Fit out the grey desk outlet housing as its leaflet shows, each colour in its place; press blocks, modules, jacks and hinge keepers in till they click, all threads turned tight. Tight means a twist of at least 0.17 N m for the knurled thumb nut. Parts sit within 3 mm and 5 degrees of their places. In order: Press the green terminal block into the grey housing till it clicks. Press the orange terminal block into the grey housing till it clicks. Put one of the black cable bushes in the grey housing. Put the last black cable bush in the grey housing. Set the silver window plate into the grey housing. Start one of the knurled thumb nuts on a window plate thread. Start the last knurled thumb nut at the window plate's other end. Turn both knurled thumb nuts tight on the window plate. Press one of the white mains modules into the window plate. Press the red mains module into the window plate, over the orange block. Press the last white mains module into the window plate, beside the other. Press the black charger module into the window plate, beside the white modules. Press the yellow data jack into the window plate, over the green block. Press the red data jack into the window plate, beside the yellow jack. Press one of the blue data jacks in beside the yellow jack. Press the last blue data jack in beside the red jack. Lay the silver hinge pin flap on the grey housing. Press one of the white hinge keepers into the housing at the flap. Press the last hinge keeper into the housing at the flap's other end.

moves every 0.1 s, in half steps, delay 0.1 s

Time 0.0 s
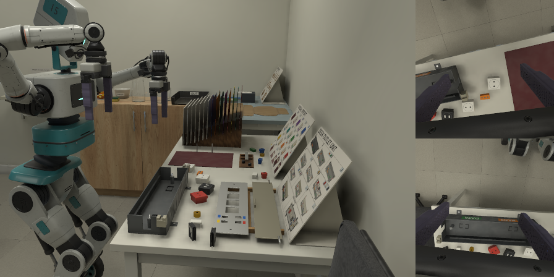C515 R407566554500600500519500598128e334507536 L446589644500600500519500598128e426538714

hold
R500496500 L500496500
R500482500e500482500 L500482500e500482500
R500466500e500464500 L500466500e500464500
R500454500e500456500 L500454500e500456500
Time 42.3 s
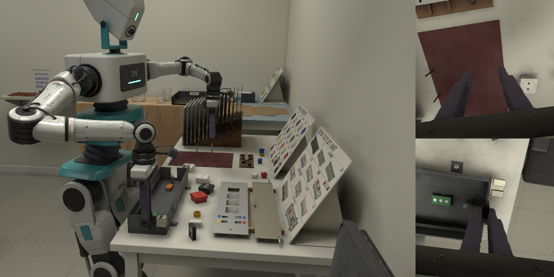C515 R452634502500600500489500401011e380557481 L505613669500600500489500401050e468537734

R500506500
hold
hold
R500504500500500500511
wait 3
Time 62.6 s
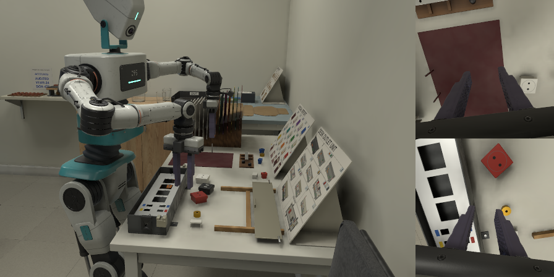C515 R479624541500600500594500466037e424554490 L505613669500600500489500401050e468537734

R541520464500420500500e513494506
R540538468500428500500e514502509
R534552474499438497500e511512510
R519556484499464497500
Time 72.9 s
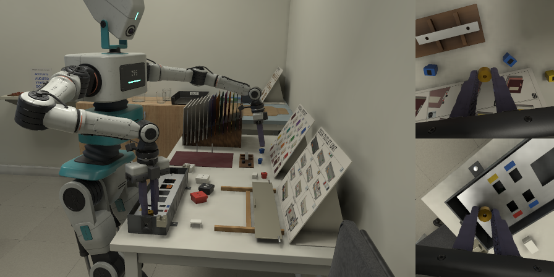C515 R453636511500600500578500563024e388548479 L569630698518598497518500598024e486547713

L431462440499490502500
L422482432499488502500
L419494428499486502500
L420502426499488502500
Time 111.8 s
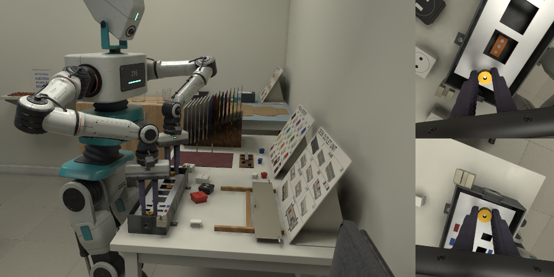C515 R453636511501600500400501500024e387550480 L463636601500600500409500458024e497531657

R502500501500564500500 L499498502500562500500
R502500501500524500500 L499498502500524500500
hold
hold
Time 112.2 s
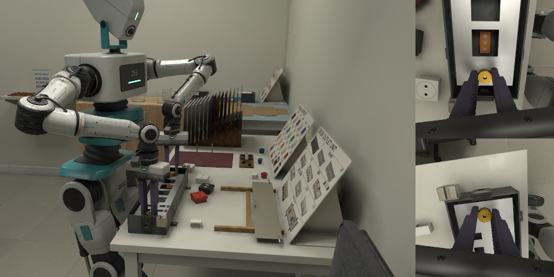C515 R453636511500600500407500538023e387550480 L463636601499600500400499495024e496529656

L500500500500500500500
hold
R502500501500516500500 L500500500500516500500
R502500501501544498500 L500500500500542500500
R502500501501548498500 L502500501500546500500
R503500499500526500500 L502500501500526500500
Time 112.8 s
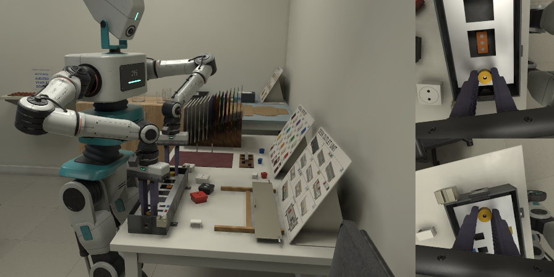C515 R453636511500600500416500555024e387551480 L463636601499600500401499514024e496529656

hold
hold
R503500499500502500510 L502500501500502500510
R503500499500502500506 L502500501500502500506
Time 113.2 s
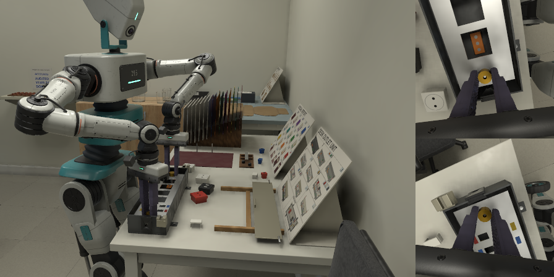C515 R453636511500600500420500560024e387551480 L463636602499600500402499520023e496529656

hold
L500500500500502500500
hold
hold
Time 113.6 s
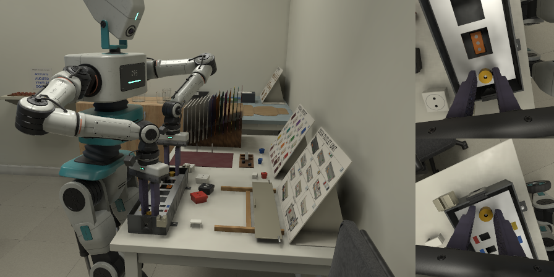C515 R454636511500600500421500561030e387551480 L463636602499600500402500521029e496529656

R497500501
hold
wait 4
L499500502
hold
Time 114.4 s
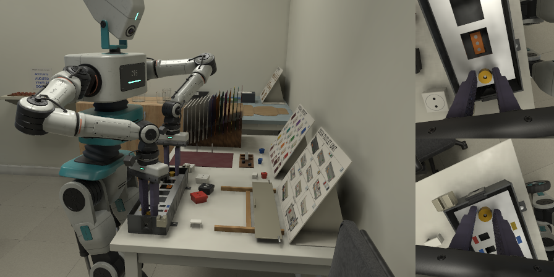C515 R453636511500600500421500561030e387551480 L463636602499600500402499521029e496529656

hold
hold
R500482500 L500476500
R502462501 L502452505500494500500e496462513
R510440498500496500500e502478496 L510448529500468500500
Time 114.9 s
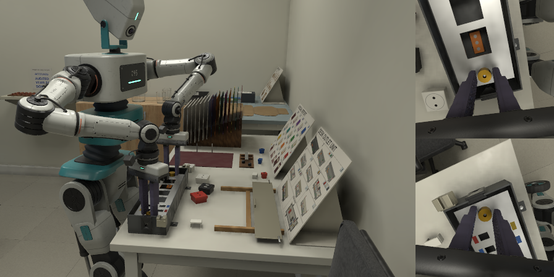C515 R453635511500600500421500561030e387550480 L463634602499600500402499521029e496528657

R520428494500494500500 L520456556500440500532
R531430495500494500500 L526472570500426500500
R537440493500492500500 L526488575502422501500
R533454491500492500500 L528496576502420501500
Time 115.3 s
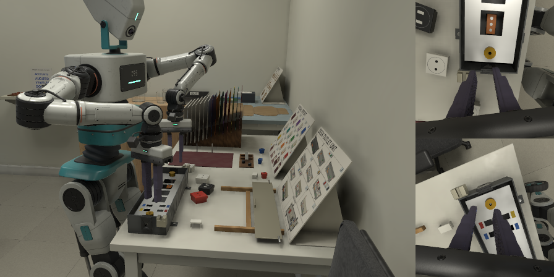C515 R457621511500600500418500558030e389547479 L466625612500600499402500482038e496520671

R525468494500494500500 L528500576502418501500e489494588
R514482498 L526504575502420501500
L525510572500422500500e479530594
L525528568500426500500e477560598
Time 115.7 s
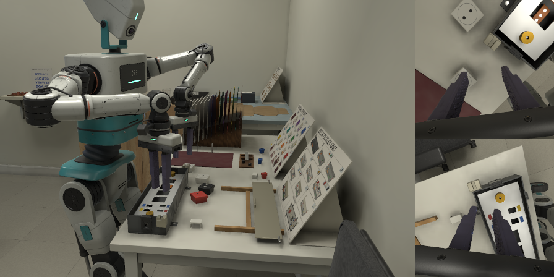C515 R463613509500600500416500554030e393546480 L473625631499600499436499424061e492522697

L522542561502434501500e477566580
L516546541503456499500e486550542
L507544519503480499500e497538516
L502526505e501524503
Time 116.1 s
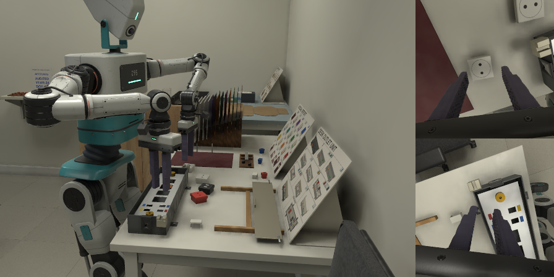C515 R463613509501600500416500554030e393546480 L477632641499600499471499404061e489532708

hold
L502500501
hold
L500502500
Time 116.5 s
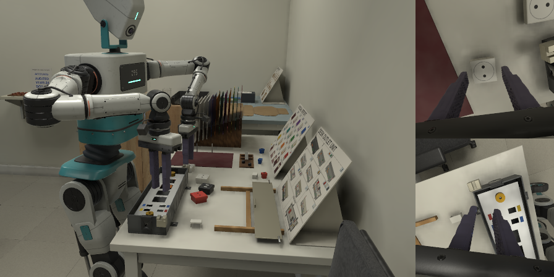C515 R463613509501600500416500554030e393546480 L477636642499600500473500404061e489535709

L499516502
L499530502
L501532503501502498500
L502526501e500526500
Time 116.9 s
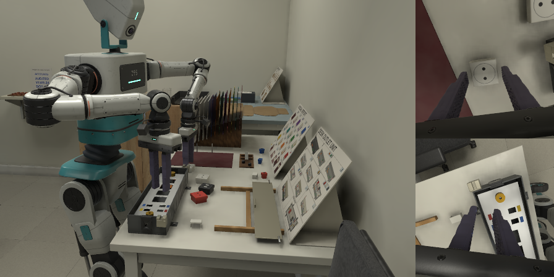C515 R463613509501600500416500554030e393546480 L477641643500600500472500404061e490538708

L498514499e497526507
L500506500e497514507
Le498504504
hold
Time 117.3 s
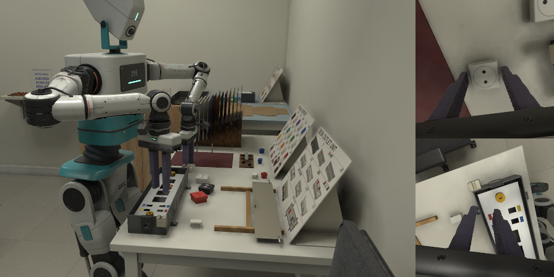C515 R463613509501600500416500554030e393546480 L477643643500600500472500404061e489541708

hold
L500500500500500500460
L500500500500500500460
L500500500500500500460
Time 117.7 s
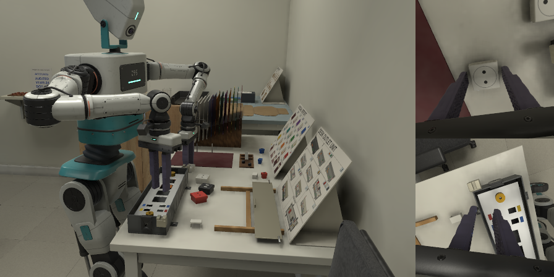C515 R463613509501600500416500554030e393546480 L477643643500600500472500404049e489542708

L500500500500500500460
L500500500500500500490
L500500500500500500490
L500500500500500500490
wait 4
L500464500
L499426497500498500500
L496408489500492500500
